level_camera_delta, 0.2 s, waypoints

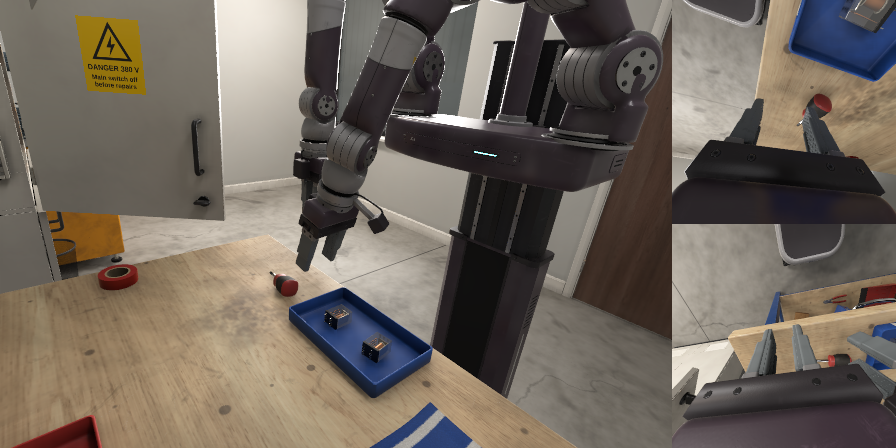R -32 269 762, 0 100 -1, 63 0 -78, 26. L -15 308 615, -21 96 19, -69 -1 -72, 56. Camera 370, 2 36 93, 100 -7 0

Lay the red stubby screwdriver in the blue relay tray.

R500500500501500500500 L452499462491529492500
